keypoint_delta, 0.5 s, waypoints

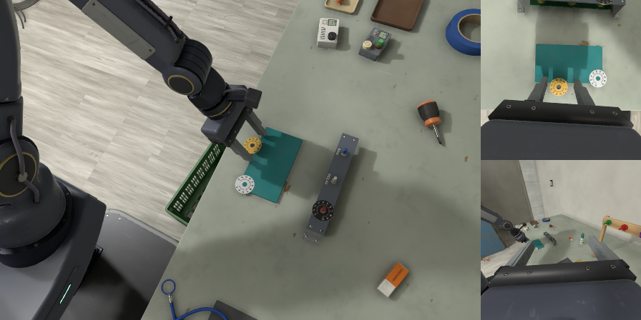R -243 340 -178, 83 15 54, 55 -3 -83, 110. L -34 650 296, 42 88 -23, -46 0 -89, 53. Camera 677, -9 93 37, 100 9 0

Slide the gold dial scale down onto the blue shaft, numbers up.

R500500500499501499499500499 L498498499508500504500500508
